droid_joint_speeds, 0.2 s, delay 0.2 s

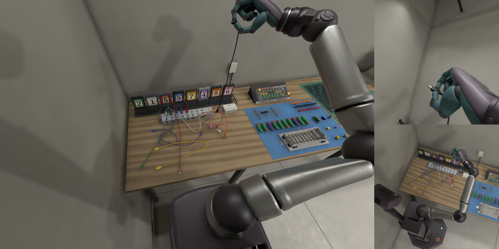R joints 85 65 112 76 4 55 -36, 528 -111 581, 32 79 -53, 60 27 75, 1, tips 20 34 107, 19 56 108, 7 45 62, -10 43 55, -22 42 51. Torso joints 684. Base. Camera 15 137 762, 60 -12 -79, -19 -98 0

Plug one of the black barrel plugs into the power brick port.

[0.00, 0.00, 0.00, 0.00, 0.00, 0.00, 0.00, 1.00, 0.000, 0.000, 0.000, 0.000, 0.000, 0.000, 0.000, 0.000, 0.000, 0.000, 0.000, 0.000, 0.000, 0.000, 0.000, 0.000, 0.000, 0.000, 0.00]
